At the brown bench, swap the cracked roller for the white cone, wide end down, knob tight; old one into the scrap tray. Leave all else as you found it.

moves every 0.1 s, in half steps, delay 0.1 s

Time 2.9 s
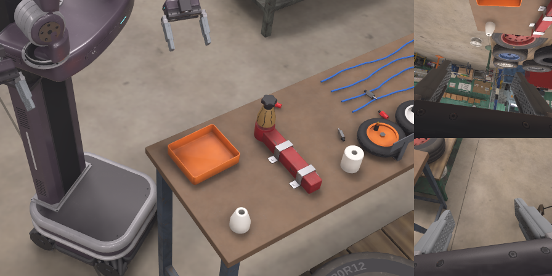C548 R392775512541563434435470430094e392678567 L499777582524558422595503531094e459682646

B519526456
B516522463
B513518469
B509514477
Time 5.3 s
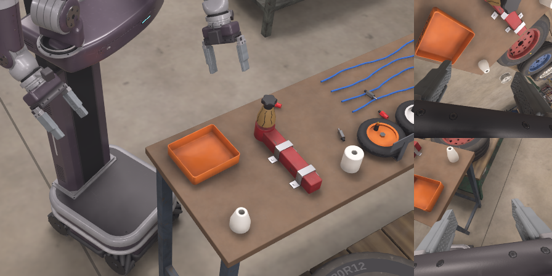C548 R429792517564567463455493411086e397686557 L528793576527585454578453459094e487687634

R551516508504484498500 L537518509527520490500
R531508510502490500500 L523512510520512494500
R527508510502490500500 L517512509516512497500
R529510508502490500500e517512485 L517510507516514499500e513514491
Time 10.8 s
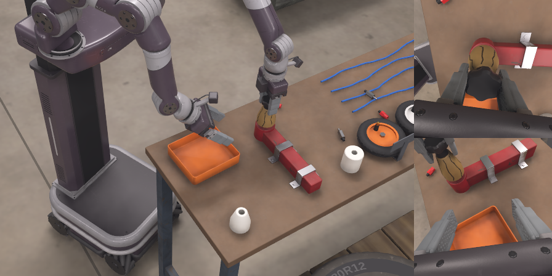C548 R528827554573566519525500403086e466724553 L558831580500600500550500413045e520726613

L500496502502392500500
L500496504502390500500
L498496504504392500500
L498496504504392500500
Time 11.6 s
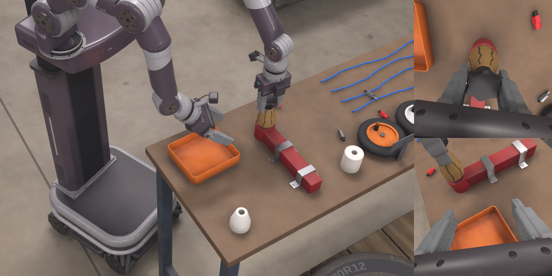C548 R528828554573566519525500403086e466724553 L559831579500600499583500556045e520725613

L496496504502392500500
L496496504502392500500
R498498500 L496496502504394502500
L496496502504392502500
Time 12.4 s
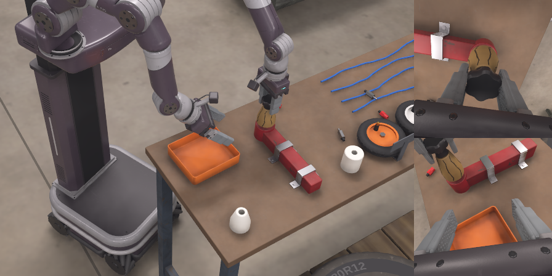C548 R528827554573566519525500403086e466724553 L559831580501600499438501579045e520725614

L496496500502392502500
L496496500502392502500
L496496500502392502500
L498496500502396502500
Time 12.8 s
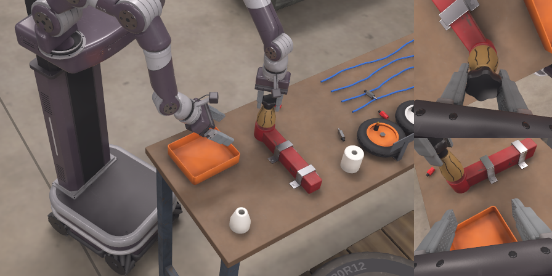C548 R528827554573566519525500403086e466724553 L559831580501600499400501509045e520725614

L498496500502420502500
L498496500502448502500
L498496500502474502500
hold
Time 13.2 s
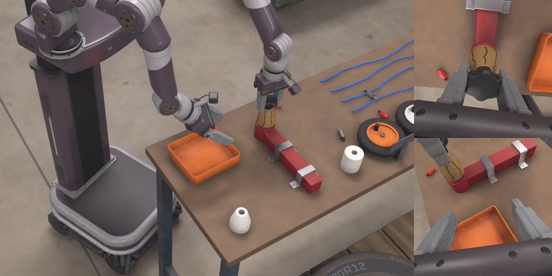C548 R528827554573566519525500403086e466724552 L559830580501600499413500450045e520725613

hold
L498496500500518502513
L498496500500540502500
L498496500502570502500
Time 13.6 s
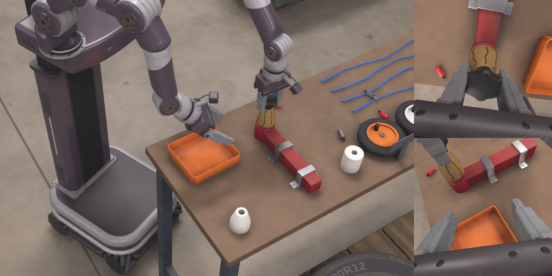C548 R528827554573566519525500403086e466724552 L559830580501600499413500451056e520725614

L498498502500596502500
L498500502500608502500
L498498502498610500500
L498498502498608500500
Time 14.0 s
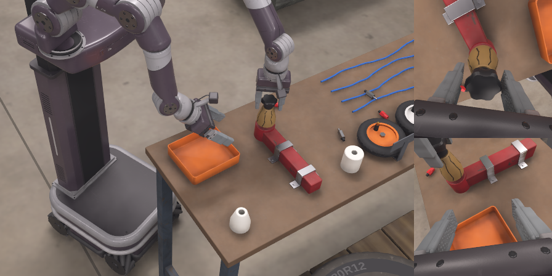C548 R528828554573566519525500403086e466724552 L559830580500600500401500515058e520726613

L498498502500608500500
L498498500500608500500
L498498500498610502500
L498498500498608502500
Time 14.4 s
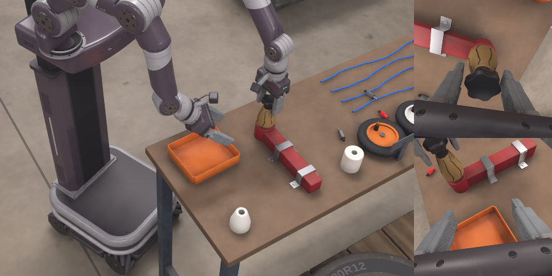C548 R528828554573566519525500403086e466724552 L559830580500600500445500583058e520726613

L498498502500610500500
L498498502500610500500
L498498502498608502500
L498498500498608502500
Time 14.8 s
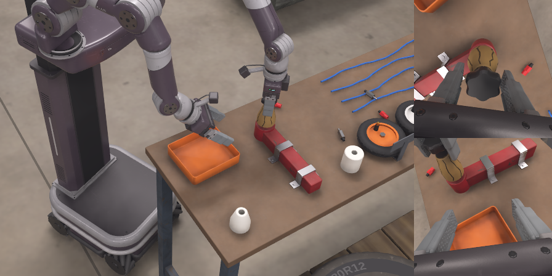C548 R528828554573566519525500403086e466724552 L559830580500600500525500597058e520726613

L498498500500608500500
L498498502500610500500
L498498502498610500500
L498498502498610500500
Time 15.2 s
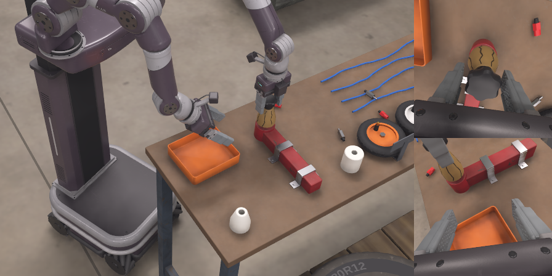C548 R528828554573566519525500403086e466724552 L559830580500600500588500547058e520726613

L498498500500608500500
L498498500500610500500
L498498502500608500500
L500498502498608500500
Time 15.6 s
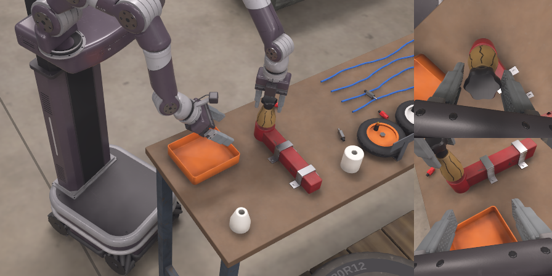C548 R528827554573566519525500403086e466724552 L559830580500600500594500466058e520726613

L498498500498608502500
L498498500500610502500
L498498502500604500500
L498498502498580500500
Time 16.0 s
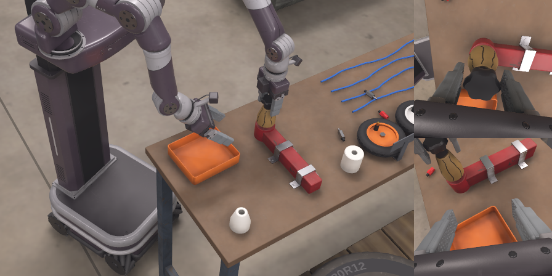C548 R528827554573566519525500403086e466724552 L559830579500600501538501408058e520726613

L498498500498548500460
L498498500500508500460
L498498500500470500460
L498498500500432498490
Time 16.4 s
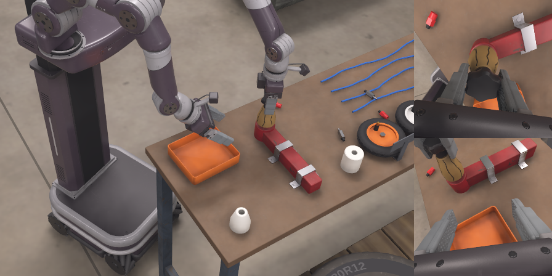C548 R528827554573566519525500403086e466724553 L559830580500600500501500400045e520726614

L498496500500402498490
L498496500502390500490
L498496498502390498500
L500494498502392498500
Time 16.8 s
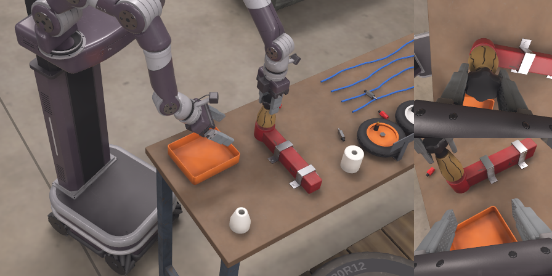C548 R528828554573566519525500403086e466724553 L559830580500600500562500421045e520726614

L500494498502390500500
L500492498502390500500
L500492498504390500500
L500490498504390500500
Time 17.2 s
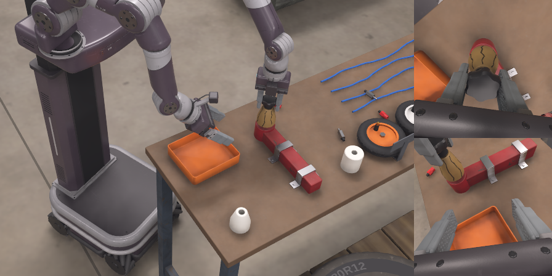C548 R528827554573566519525500403086e466724552 L559830580500600499600500492045e520726614

L500490498502390500500
L500490498502390500500
L500490498502390500500
L500490498502390500500
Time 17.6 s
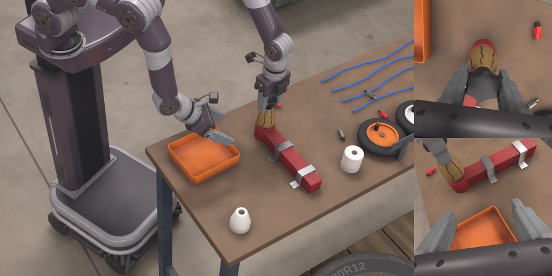C548 R528827554573566519525500403086e466724552 L558830580500600499572500569045e520726614

L500490498502390500500
L502490500502392500500
L502490500502390500500
L502490500502390500500
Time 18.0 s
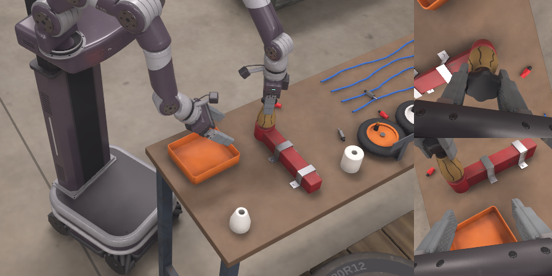C548 R528827554573566519525500403086e466724552 L558830580500600499498501600045e520726614

L502490500504392500500
L500490500504390500500
L500490500504390500500
L500490502504390502500
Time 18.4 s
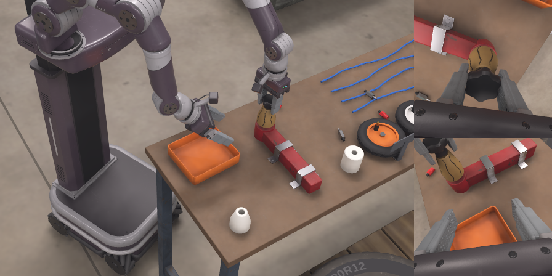C548 R528827554573566519525500403086e466724552 L559830580500600499425501566045e519726614

L500490502504390502500
L500490502504392502500
L500490502502396502500
L500490500502420502500
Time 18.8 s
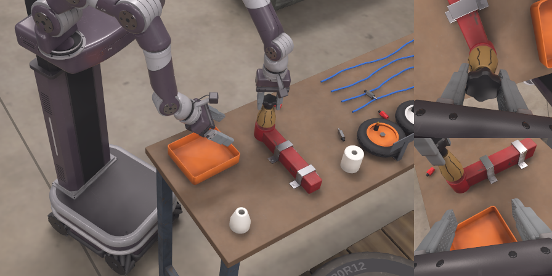C548 R528828554573566519525500403086e466724552 L559830580501600499401501488045e519726614

L498490500502448502500
L498490500502474502500
hold
hold
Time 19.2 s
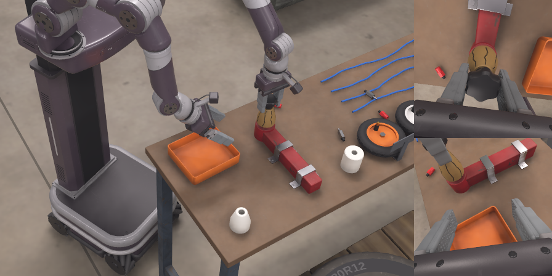C548 R528828554573566519525500403086e466724553 L559830580501600500415500448045e519726614

L498490500502518502513
L498490500500540502500
L496494502500570502500
L496500504500596502500
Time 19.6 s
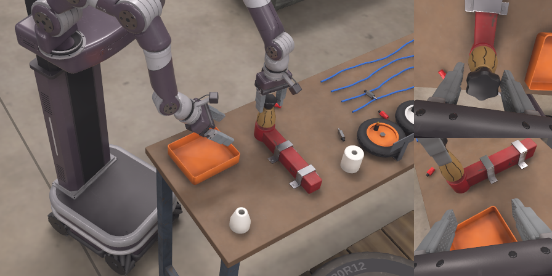C548 R528827554573566519525500403086e466724553 L559829579500600499408500460058e519725614

L498500502500606502500
L498500502500608500500
R498498502 L498500502500610500500
L498498502500610500500
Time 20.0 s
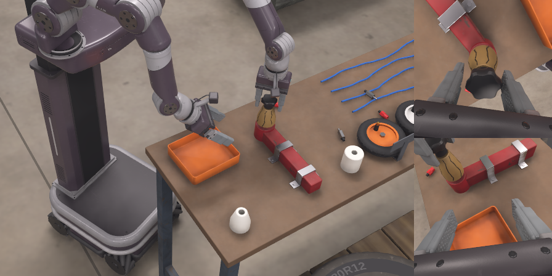C548 R528828554573566519525500403086e466724552 L559829579500600500406500535058e519726614

L498498502498608502500
L498498500498610502500
L498498500498610500500
L498498502498610500500
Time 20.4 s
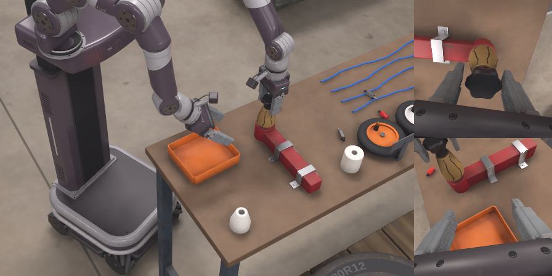C548 R528828554573566519525500403086e466724553 L559829580500600500463500593058e519726614

L498498502500608500500
L498498500500608500500
L498500500500610500500
L498500502500610502500
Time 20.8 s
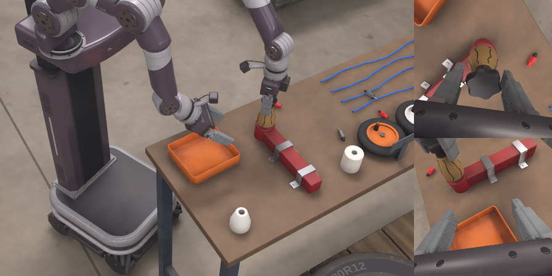C548 R528828554573566519525500403086e466724553 L559829579500600500544500590058e519726614

L498498502500608502500
L498498502498610500500
L498498502498610500500
L498498502500608500500
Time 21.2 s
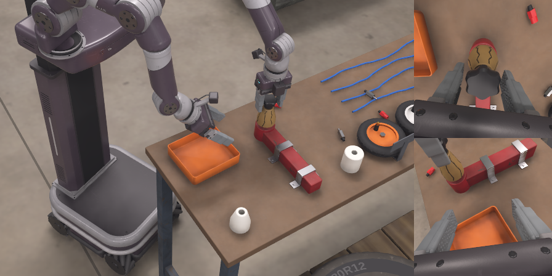C548 R528828554573566519525500403086e466724553 L559830579500600500596500527058e519726614

L498500500500608500500
L498500500498610500500
L498498502498610502500
L498498502500608500500
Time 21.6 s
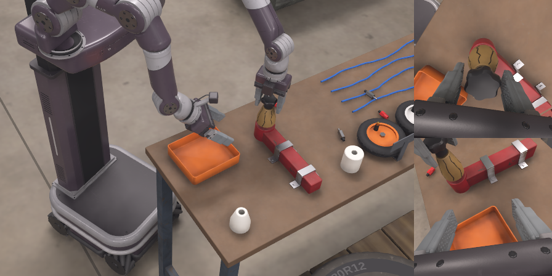C548 R528828554573566519525500403086e466724553 L559830579500600500585500447058e519727614

L498498500498608500500
L498498500498606500500
L500498502500580500500
L498498502500548500460
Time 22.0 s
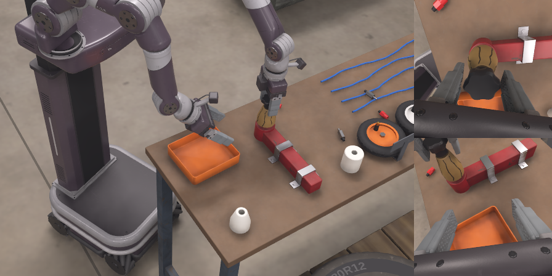C548 R528828554573566519525500403086e466724553 L559830579500600500519500402058e519727614

L498498502500508500460
L498498502500470500460
L498498500500432500500
L498498500500404498500
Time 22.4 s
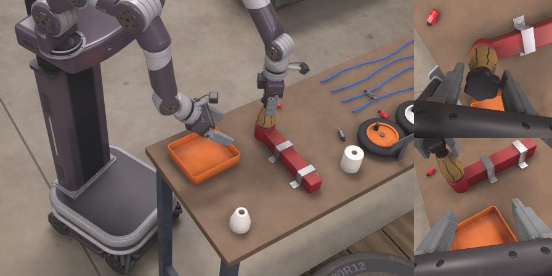C548 R528828554573566519525500403086e466724553 L559830580500600500509500400058e519727614

L498498502502392498500
L500496500500390498460
L500496500500390498490
L500494500502392500490
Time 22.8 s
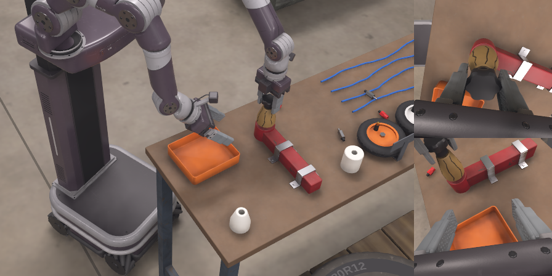C548 R528827554573566519525500403086e466724553 L559830580500600500576500436046e519727614

L500494498502392498490
L500492498502390498500
L500492498500390498500
L500490500502392498500
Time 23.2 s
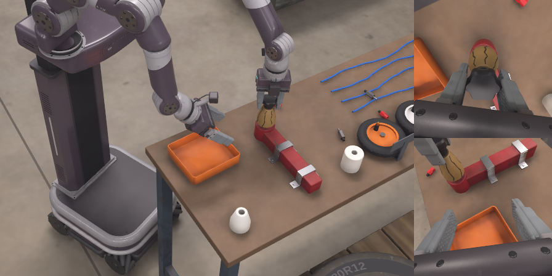C548 R528828554573566519525500403086e466724553 L559830580499600500599501513046e519727614

L500490500502392498500
L500490500502390498500
L500490500504390498500
L500490500504390498500
